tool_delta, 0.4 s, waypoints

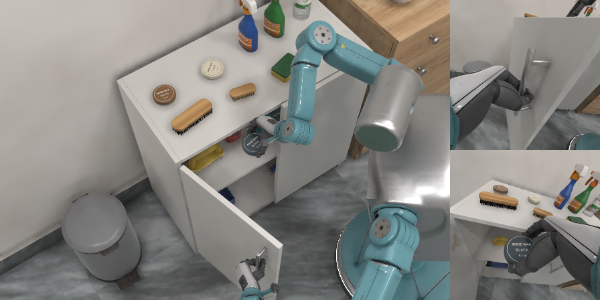R 37 1421 896, -38 92 -10, -26 0 97, 72, tips 15 4 125, 21 90 126, 4 92 126. L 49 1609 578, 53 61 59, 75 -1 -66, 0, tips 14 -46 122, 21 -48 125, 4 -47 123. Camera 2255, -3 85 52, 100 4 0

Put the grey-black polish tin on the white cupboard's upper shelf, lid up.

R485490600493496517486t500511500i500493500m500496500 L500500499501500500500t512466479i496531479m501509494
